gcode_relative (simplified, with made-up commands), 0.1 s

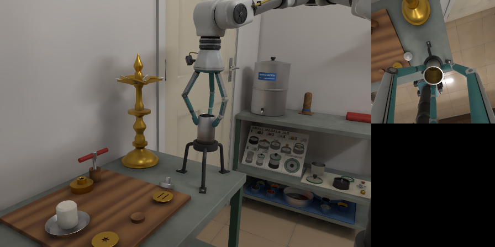R 473 -193 182, 1 0 -100, -70 -72 0, 45, tips 0 -28 198, 25 14 199, -26 16 199. Camera 78 528 400, 52 -81 -27, -84 -55 2

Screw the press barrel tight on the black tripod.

G91 G1 X0.0 Y0.0 Z0.0 A-0.3 B0.1 C-12.7 S30.4
M100 (middle) -0.6 -0.9 0.4
